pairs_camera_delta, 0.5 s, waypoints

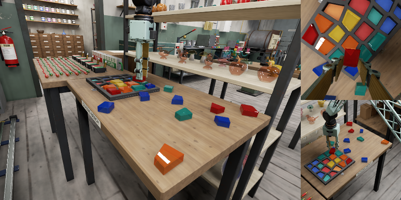R -43 -134 805, -5 93 37, 38 -33 86, 46. Camera 1073, 6 -92 -38

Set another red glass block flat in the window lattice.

position x=-73 y=-12 z=+57 rotation rx=-1.5 ry=+27.3 rz=+11.8 grip=-8
